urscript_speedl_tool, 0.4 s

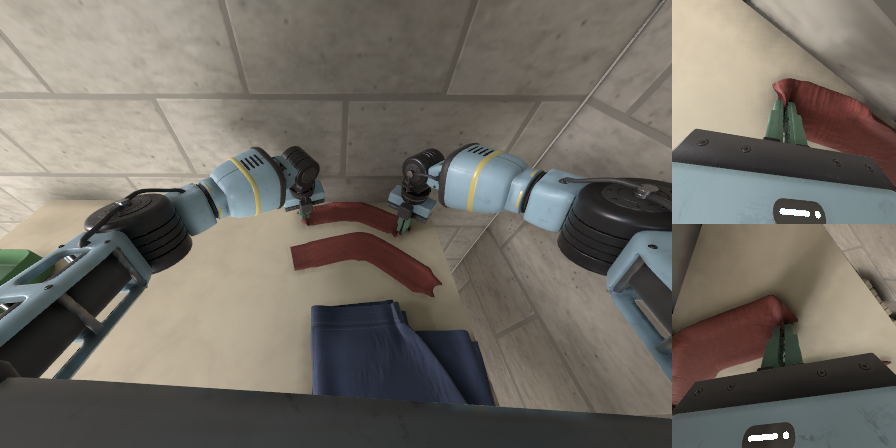R 198 505 431, 0 100 -1, 79 0 -61, 4. L -97 504 483, -6 98 20, 94 -1 34, 4. Base. Head 3 49. Camera 520, 0 75 66, 100 0 0

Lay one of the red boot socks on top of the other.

speedl(in_tool([-0.001, 0.001, -0.020, 0.00, 0.00, 0.00]), a=5) # right
rq_move(241) # right
speedl(in_tool([0.004, -0.001, -0.022, 0.00, 0.00, 0.00]), a=5) # left
rq_move(240) # left
set_base([0.000, 0.000, 0.000])
set_head([0.00, 0.00])
